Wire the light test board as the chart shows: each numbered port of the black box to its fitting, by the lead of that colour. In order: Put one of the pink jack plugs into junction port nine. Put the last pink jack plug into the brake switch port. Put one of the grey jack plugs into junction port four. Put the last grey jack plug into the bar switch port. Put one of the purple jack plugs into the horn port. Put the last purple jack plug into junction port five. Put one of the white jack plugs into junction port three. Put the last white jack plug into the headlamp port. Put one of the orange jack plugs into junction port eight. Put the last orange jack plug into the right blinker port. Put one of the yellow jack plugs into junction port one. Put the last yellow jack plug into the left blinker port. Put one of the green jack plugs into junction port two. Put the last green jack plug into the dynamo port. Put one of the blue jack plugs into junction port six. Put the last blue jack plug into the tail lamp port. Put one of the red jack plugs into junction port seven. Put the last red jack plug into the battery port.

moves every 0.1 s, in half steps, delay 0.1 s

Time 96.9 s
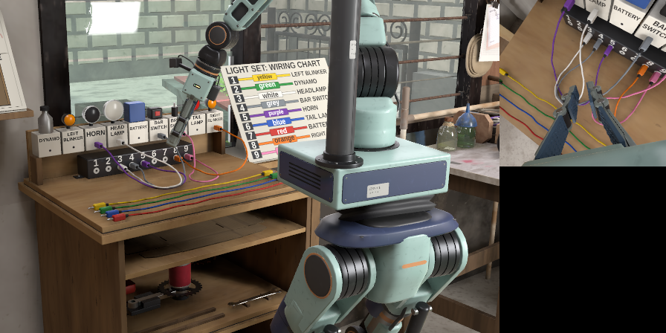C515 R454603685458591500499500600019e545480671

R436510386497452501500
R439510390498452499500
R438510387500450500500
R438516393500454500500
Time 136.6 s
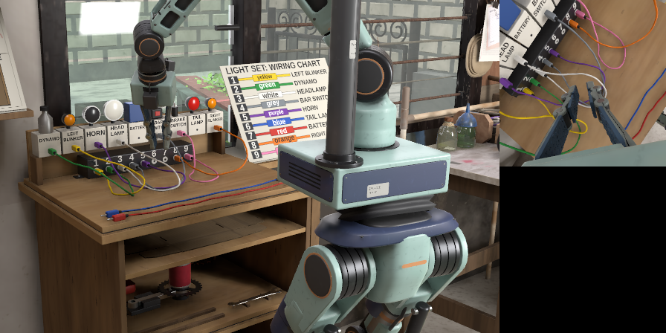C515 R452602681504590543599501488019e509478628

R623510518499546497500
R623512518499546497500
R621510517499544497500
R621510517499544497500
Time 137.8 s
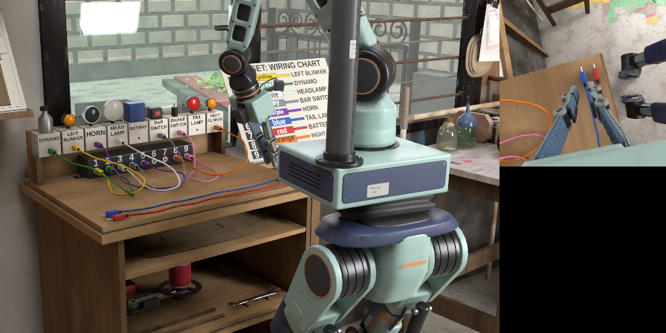C515 R518614691533591526561500421019e518474636

hold
hold
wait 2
R507514505500502500500
R516528510
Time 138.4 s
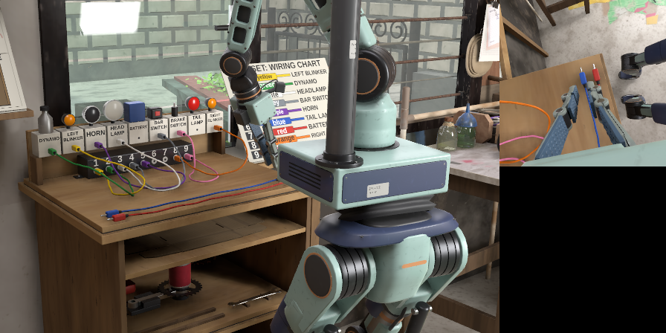C515 R518615691533591526561500421019e517474636

R519534513
R518534510
R514532509
R510526508500500500481
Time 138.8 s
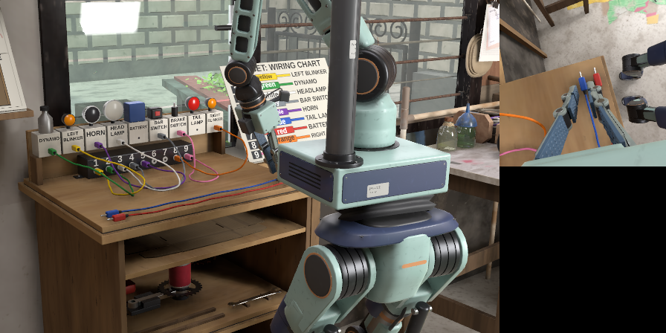C515 R522622694534591525561500420019e511480641

R504514506
R501504503
hold
hold
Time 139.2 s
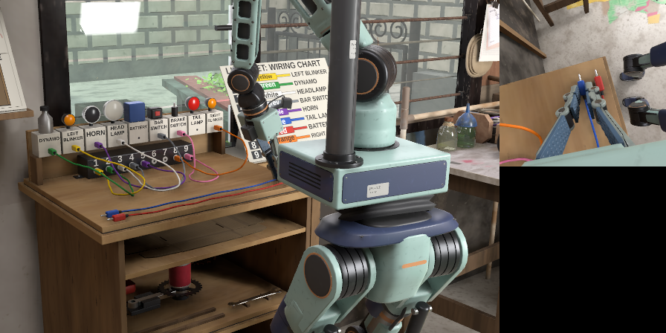C515 R523625695534591525561500420012e510481642

hold
R500496500
R499472497
R497444497
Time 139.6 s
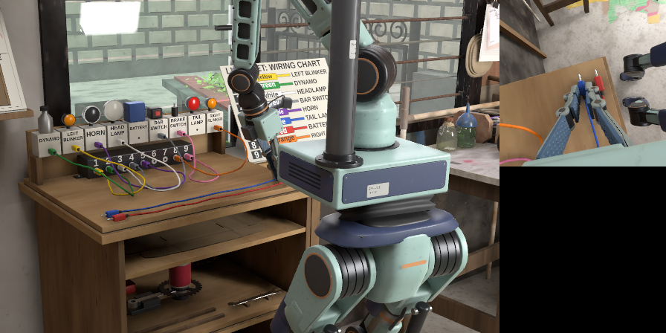C515 R523624695534591525561500420011e512479641

R495418496e573448475
R490408499501496498500e583448470
R473406503501486498500e576456465
R452414509501474498500
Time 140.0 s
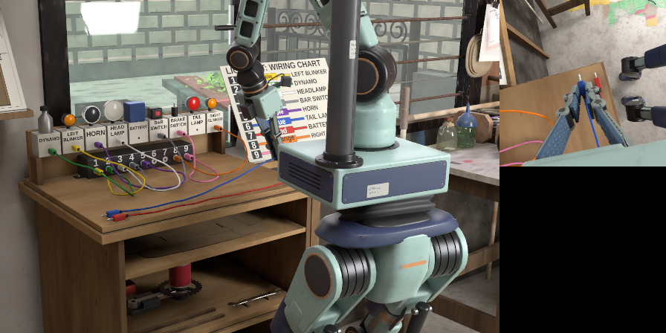C515 R521606694532591527563501422011e528468634

R429438515501460498500
R412466520501448498500
R405484524500444500500
R405490524500444500500
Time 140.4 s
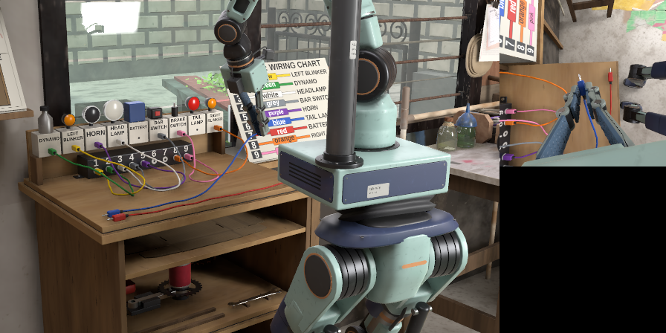C515 R505595698523590536584500446011e531467631

R407492524500442500500
R407494524501442503500
R407494522501444503500
R407492522499444502500
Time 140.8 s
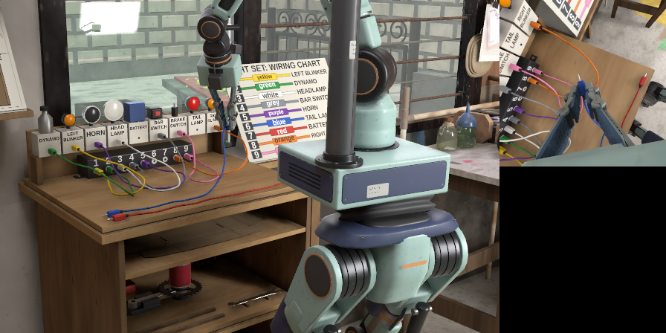C515 R485594703507591542599499486011e528468634

R405492524499442502500
R407492522501444503500
R407494522502442501500
R410498521502444501500
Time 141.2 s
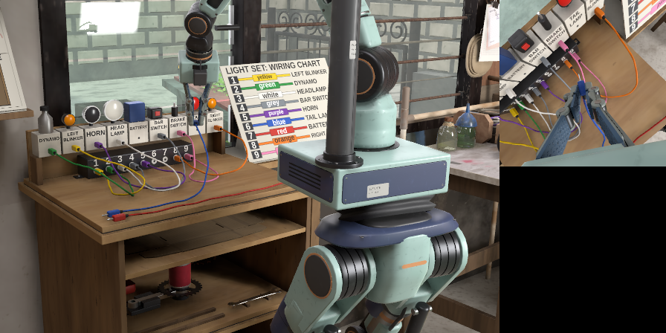C515 R467592707491591541597500523011e526470639

R416520521499450502500
R429544520499458502500
R455570514499474502500
R483584507501490503500
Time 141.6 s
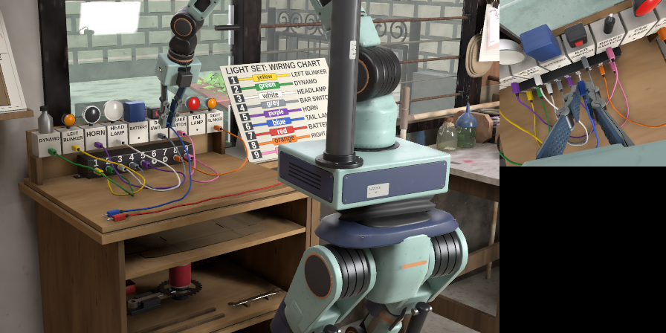C515 R449597712477591534582499557011e522476650

R497590503501498503500
R499588502
R499576504
R501552504
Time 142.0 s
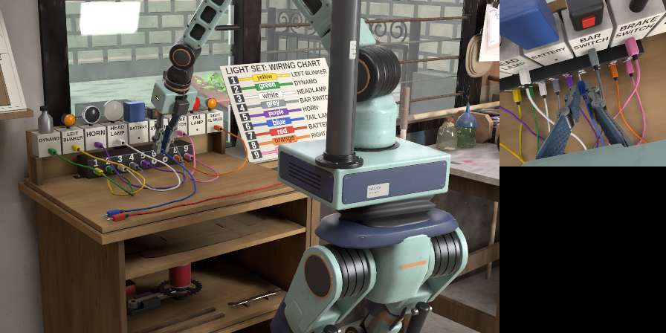C515 R446618713474591533579500561011e510488656

R501528503
hold
hold
hold
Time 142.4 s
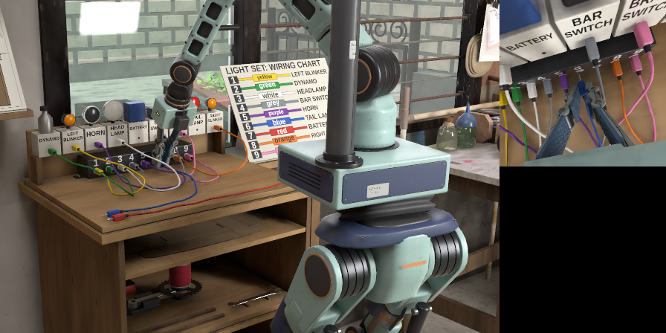C515 R446623714474591534579500561011e508490656

R501500504
R501502509
R496502511
R492500512
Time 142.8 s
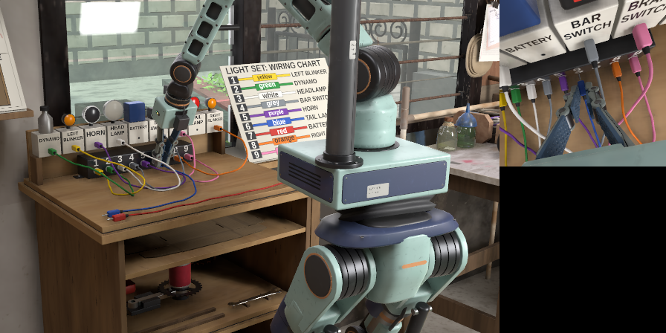C515 R446623715474591534579500561011e508490657

R491498514
R487500519
R482500526
R479502529
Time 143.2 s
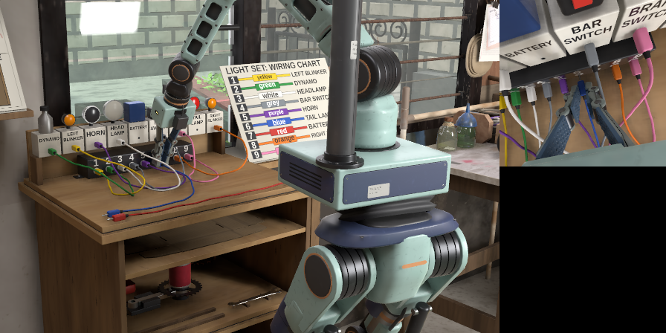C515 R445623716475591533579500561011e508492660

R484502522
R487502519
R488502517
hold
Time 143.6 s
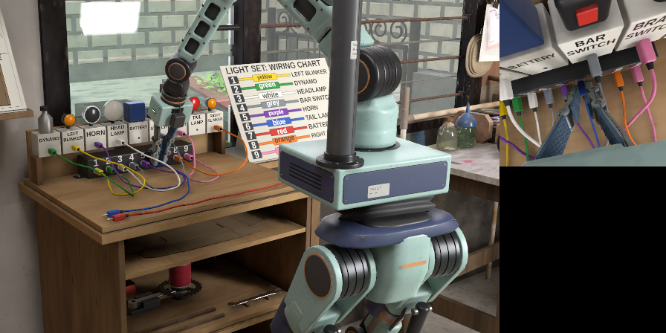C515 R444623718475591533579500561011e508493661

R492502510
R498502506501500503500
R499502502
R502502501
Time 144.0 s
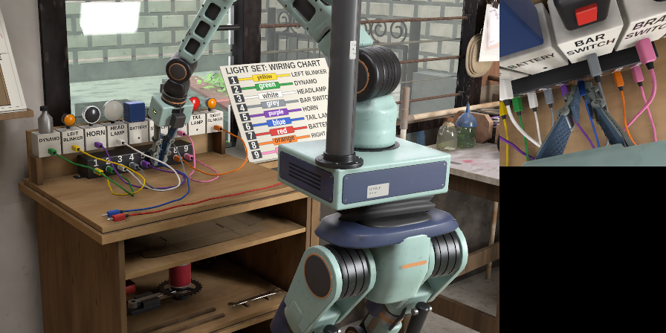C515 R444623718474591533579500561011e509492661

hold
hold
R500502500501500498510
R500502500501500498507
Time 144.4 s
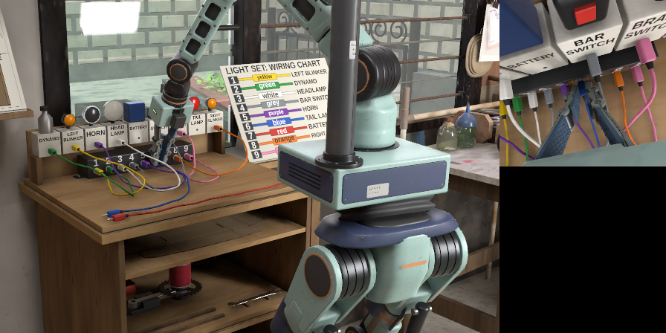C515 R444623718474591533579500561011e509492660

R500502500500500500500
hold
R506486496
R511462487
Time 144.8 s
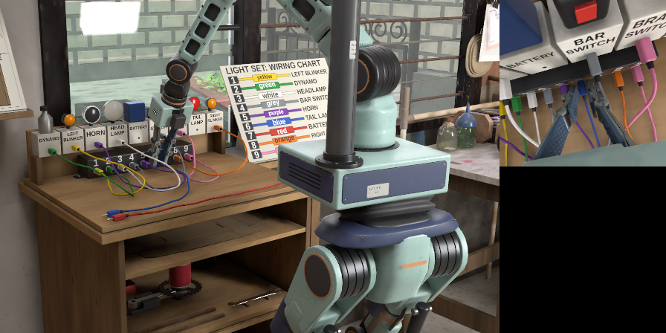C515 R444623718474591533579500561019e508492660

R518438479
R523424472e551446476
R522422463500496500500e558444474
R519422454500490500500
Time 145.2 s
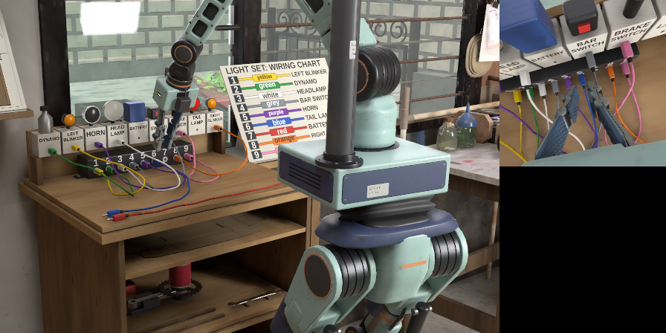C515 R448609713474591533579500561019e516483656

R510442436500476500500
R498476415499458497500
R488502402499446497500
R485512399500444500500
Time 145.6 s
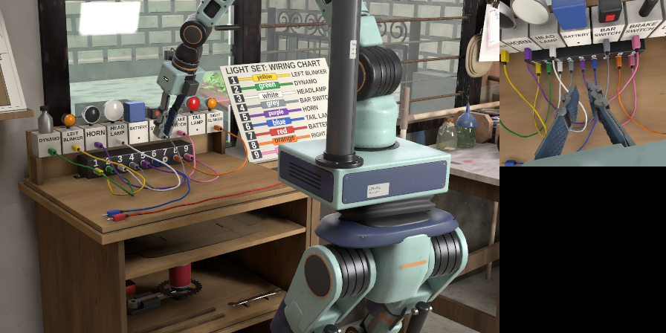C515 R449600694466591525558500581019e529473651

R485512399500444500500
R485514399500442500500
R484514401498442499500
R483514398498442499500
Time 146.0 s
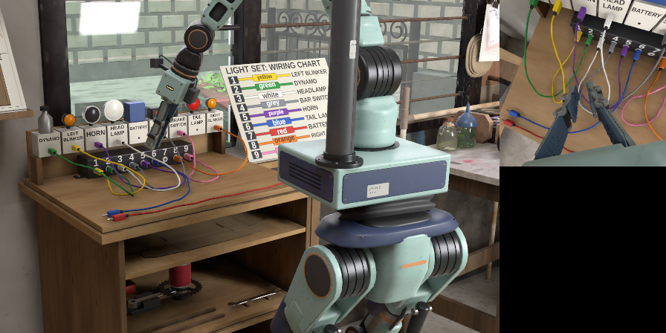C515 R445602673459591509520499598019e533473654

R485514399498442499500
R484514401500442500500
R485514399500442500500
R485512399498444499500
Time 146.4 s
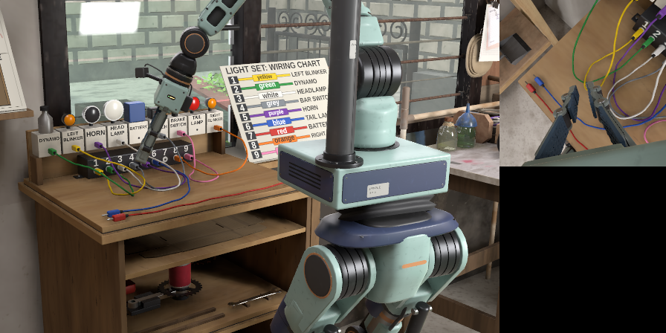C515 R442604653459591493482499598019e533476660

R482518400498446499500e477548553
R479530403497446501500e458556547
R477540420497458501500e450552529
R481544447498478499500e450540510
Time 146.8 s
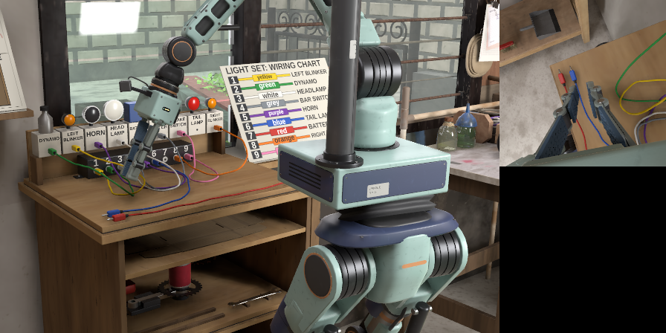C515 R438611630465591476442500581019e524488671

R488534474500492500500e466524501
R494514492e485510499
Re498502499
hold
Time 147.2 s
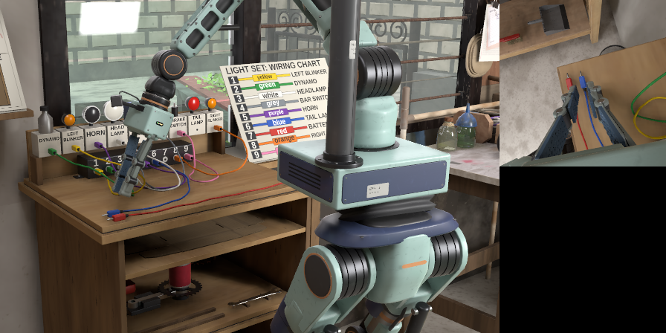C515 R436615627466591474439500579019e519492671

R500500500
R496508499
R492522497500504500500
R489534494
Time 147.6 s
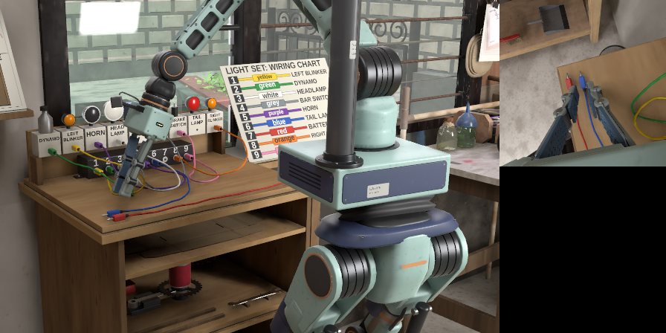C515 R436616627466591474439500580019e519492670

R486534491500502500500
R488532492500502500500
R488528492
R492520493500500500481
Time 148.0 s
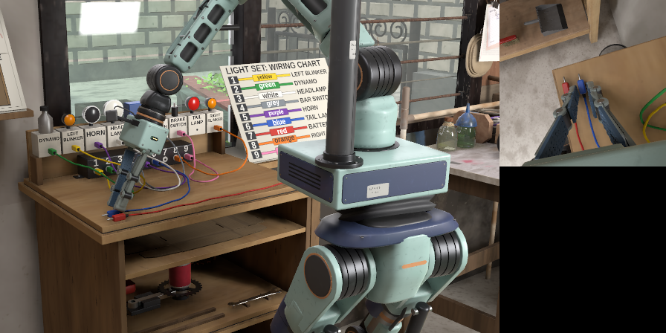C515 R433624625466591475441500581019e512495668

hold
R500502500
hold
hold
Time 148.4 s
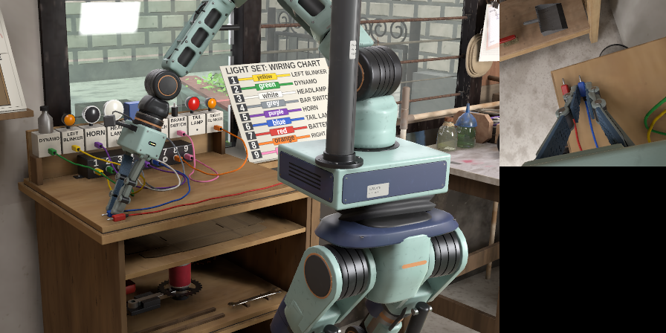C515 R432626624466591475441500581012e510496667

hold
R502486501
R503462503
R506434506500502500500
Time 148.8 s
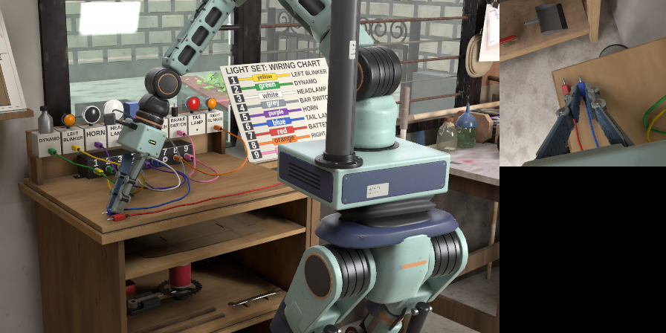C515 R433624624466591475441500581011e510496667

R511418510
R519416526500508500500
R526422552500520500500
R535444574498530499500
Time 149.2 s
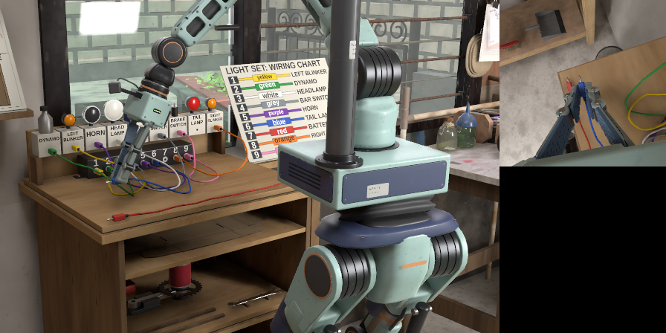C515 R436604631464591478448499585011e526484667

R543470596498538499500
R547488608498544499500
R549494613500548500500
R549496613500548500500
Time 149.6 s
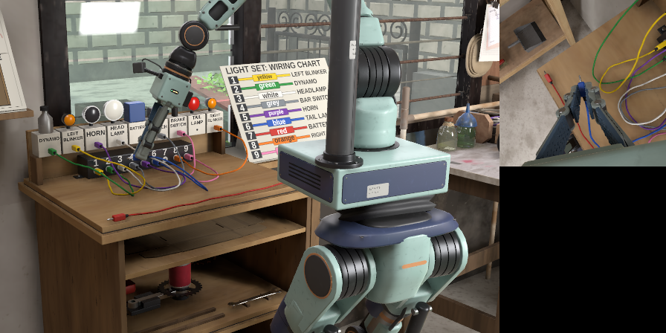C515 R445600650459590488473501596011e538478666

R547496612501548498500
R549496613501546498500
R548496610503546499500
R549496613502548501500
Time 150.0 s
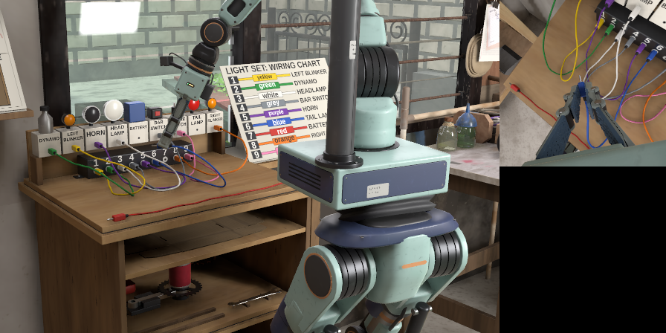C515 R457599677458591505512501599011e547473661

R548494610502548501500
R550494611501548498500
R551494613501548498500
R549494613503546499500
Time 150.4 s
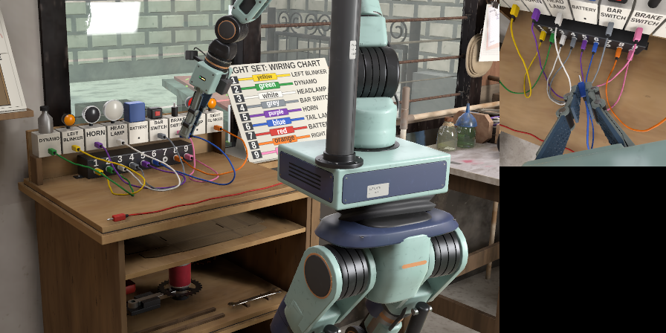C515 R466598699462591517543501590011e549471659

R549494608502546501500
R545498607502546501500
R537504606500542500500e481516523
R519518596501532498500e475526536
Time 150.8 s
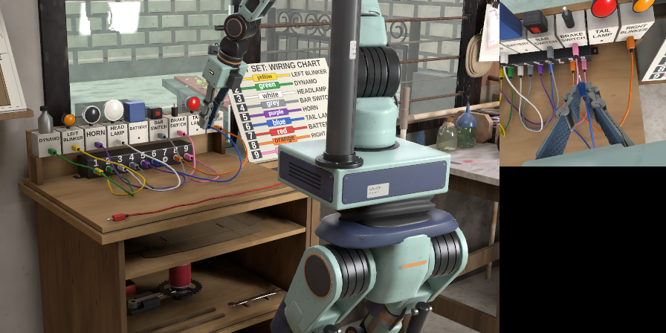C515 R477598723470591529571501571011e547472660

R498534578503520499500
R482540557503510499500
R475536540
R481526523
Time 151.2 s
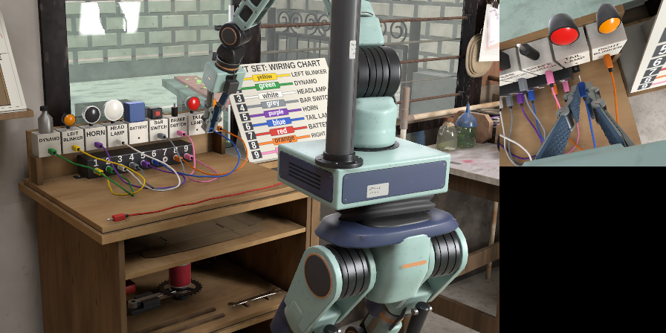C515 R476605738475591533579500561011e541479669

R489512507
hold
hold
hold
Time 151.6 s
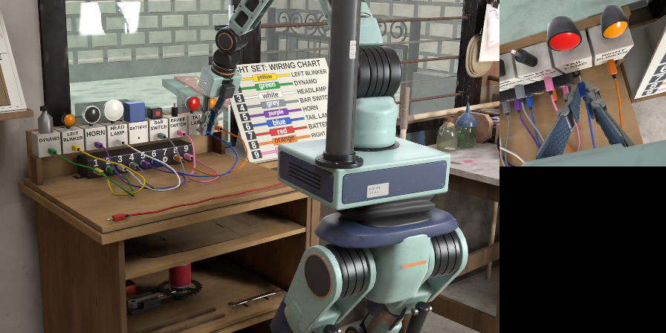C515 R474607740475591534579499561011e538482672

hold
R495498507
R491496514501502503500
R488496515
R489498513
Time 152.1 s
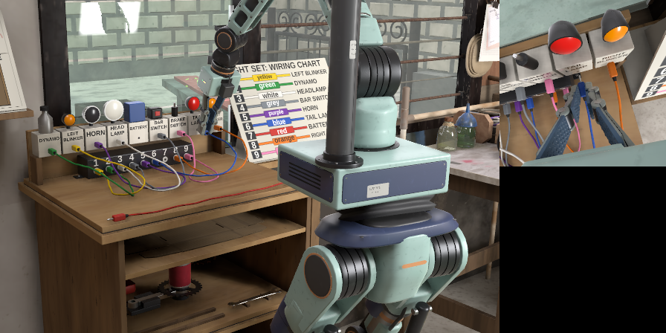C515 R473606741474591534580500561011e538483672

R489500513
R488500515
R488498517
R484498520
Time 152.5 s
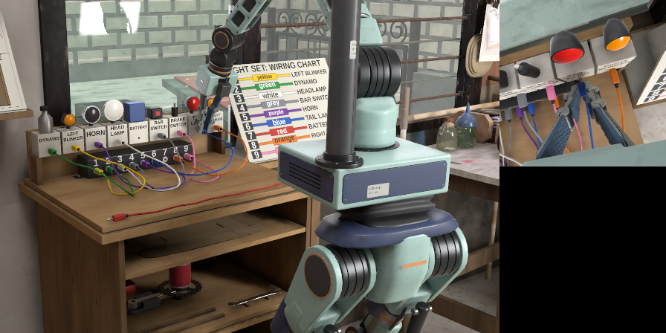C515 R471606744475591534580500560011e537485674

R484498520
R484498520
hold
hold
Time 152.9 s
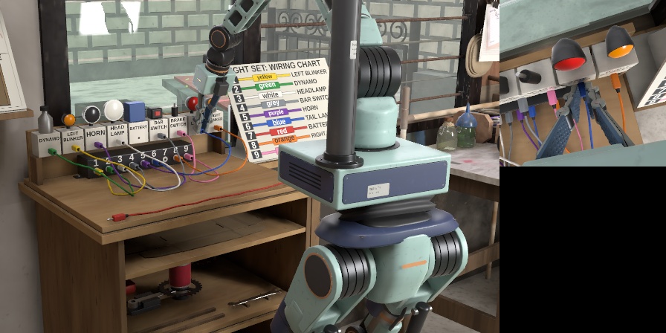C515 R470606745475591533580500560011e537486676

R495498507
R499500502
R501498498
R501498496
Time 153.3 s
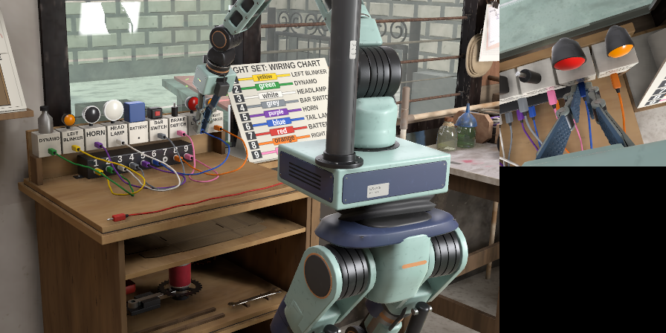C515 R470607745474591534580500560011e537486675

hold
hold
R500498500
hold
hold
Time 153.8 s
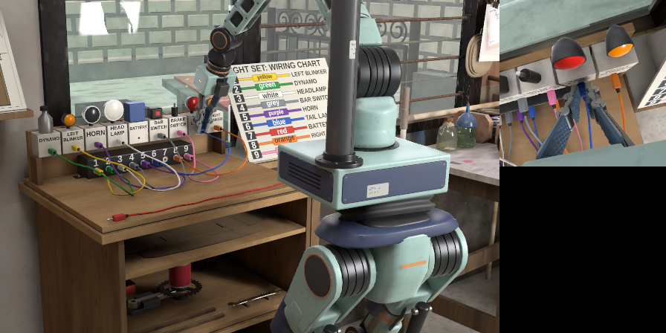C515 R470607745474590534580500560011e536485675

hold
R501500498500500500510
R501500498500500500507
hold
R500500500
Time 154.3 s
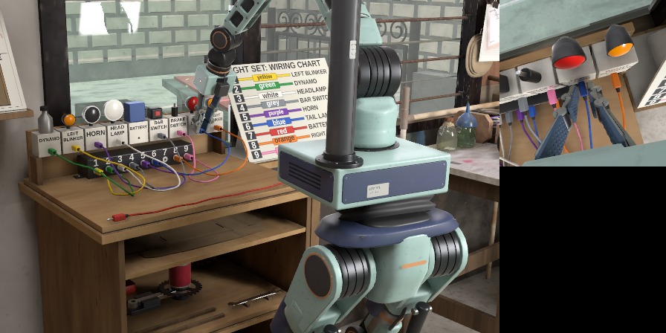C515 R470606745474590534580500560019e537485675

R504494495
R516476480
R530464462500506500500
R545462444500520500500
R552476431498534499500
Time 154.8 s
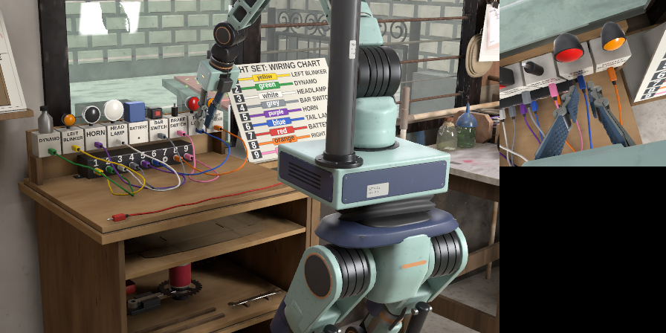C515 R474602741475590535581500559019e539481670

R554494430498544499500
R553508434498552499500
R552514436498556499500
R552512436499554497500
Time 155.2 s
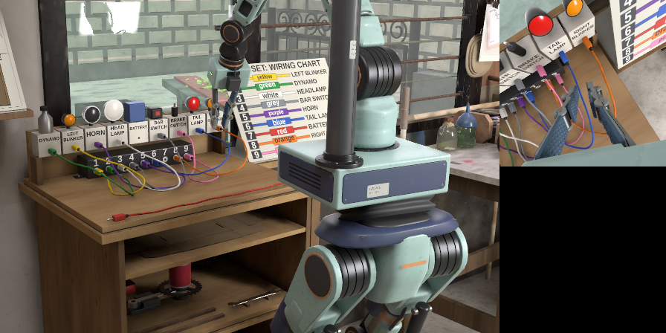C515 R485600726486590540595501532019e534472651

R554512436499554497500
R552512436500554500500
R552514438500554500500
R552514436499554497500
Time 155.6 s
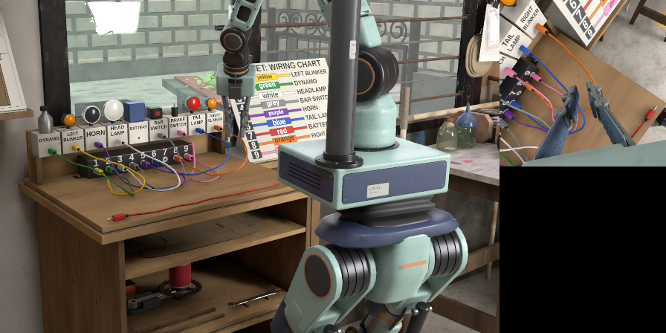C515 R497602712502591542600501492019e527469638

R553514434497554497500
R553512434498554499500
R554512436498554499500
R554518436498554499500
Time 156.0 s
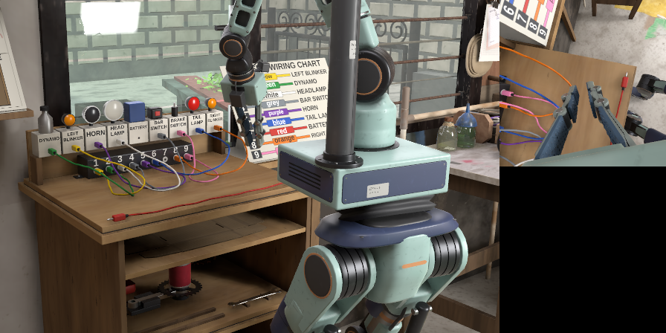C515 R508604698519591538588501453019e525469631

R557530442498552499500
R555540453499544497500
R540544478498528499500
R520536497498512499500
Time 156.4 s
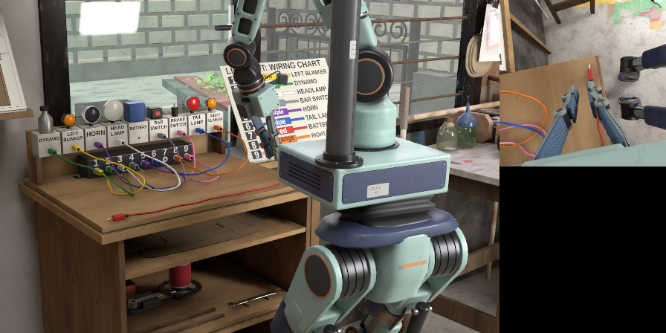C515 R520610686532591528565501424019e521470629

R510518501
hold
hold
hold
